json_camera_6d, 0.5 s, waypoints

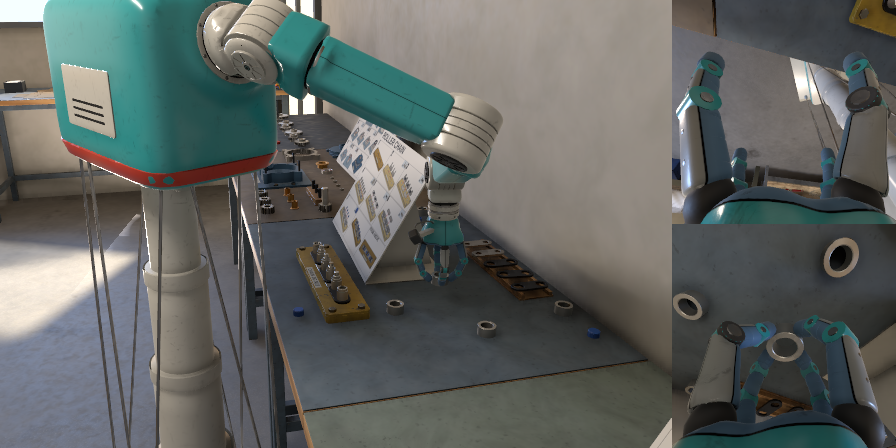R 209 104 1243, 1 95 32, 0 -32 95, 29, tips 0 -20 123, 21 0 123, 0 23 123, -21 0 123. L -232 -156 1543, 0 94 33, 95 10 -28, 126, tips 0 73 123, 73 0 123, 0 -73 123, -73 0 123. Base. Camera 597, -1 -94 -34
{"right": {"position": [0.209, 0.104, 1.243], "rotation": [-1.000, 0.008, 0.007, 0.004, -0.325, 0.946], "gripper": 0.029, "thumb": [0.000, -0.020, 0.123], "index": [0.021, 0.000, 0.123], "middle": [0.000, 0.023, 0.123], "ring": [-0.021, 0.000, 0.123]}, "left": {"position": [-0.232, -0.156, 1.543], "rotation": [0.301, -0.317, 0.899, 0.954, 0.103, -0.283], "gripper": 0.126, "thumb": [0.000, 0.073, 0.123], "index": [0.073, 0.000, 0.123], "middle": [0.000, -0.073, 0.123], "ring": [-0.073, 0.000, 0.123]}, "base": [0.000, 0.000, 0.000]}

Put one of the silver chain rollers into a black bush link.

{"right": {"position": [0.068, 0.071, 1.271], "rotation": [-0.839, 0.185, -0.511, -0.544, -0.270, 0.795], "gripper": 0.015, "thumb": [0.000, -0.005, 0.116], "index": [-0.001, 0.000, 0.112], "middle": [0.000, 0.002, 0.113], "ring": [0.000, 0.000, 0.112]}, "left": {"position": [-0.232, -0.156, 1.543], "rotation": [0.301, -0.318, 0.899, 0.953, 0.102, -0.284], "gripper": 0.126, "thumb": [0.000, 0.073, 0.123], "index": [0.073, 0.000, 0.123], "middle": [0.000, -0.073, 0.123], "ring": [-0.073, 0.000, 0.123]}, "base": [0.000, 0.000, 0.000]}
